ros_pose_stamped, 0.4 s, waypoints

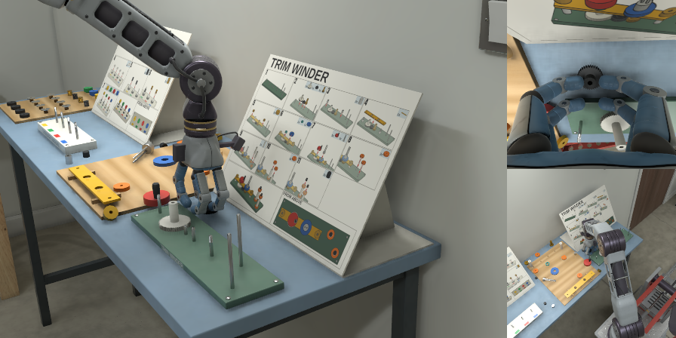R 42 -521 828, 0 8 -100, -100 0 0, 19, tips 18 -17 130, 18 18 130, -18 18 130, -18 -18 130. Base. Camera -1006 -37 1335, 81 -47 -35, -51 -86 -4
pose: {position: {x: 0.0417, y: -0.5214, z: 0.8278}, orientation: {x: -0.707, y: 0.706, z: 0.029, w: 0.030}}
gripper: {position: 0.0189}
thumb: {thumb_x: 0.0184, thumb_y: -0.0170, thumb_z: 0.1302}
index: {index_x: 0.0184, index_y: 0.0178, index_z: 0.1303}
middle: {middle_x: -0.0184, middle_y: 0.0177, middle_z: 0.1305}
ring: {ring_x: -0.0184, ring_y: -0.0177, ring_z: 0.1305}
base: {forward: 0.0000, left: 0.0000, turn_left: 0.000}

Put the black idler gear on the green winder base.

gripper: {position: 0.0097}
thumb: {thumb_x: 0.0184, thumb_y: -0.0130, thumb_z: 0.1303}
index: {index_x: 0.0184, index_y: 0.0120, index_z: 0.1303}
middle: {middle_x: -0.0184, middle_y: 0.0117, middle_z: 0.1304}
ring: {ring_x: -0.0184, ring_y: -0.0117, ring_z: 0.1305}
base: {forward: 0.0001, left: 0.0000, turn_left: 0.000}
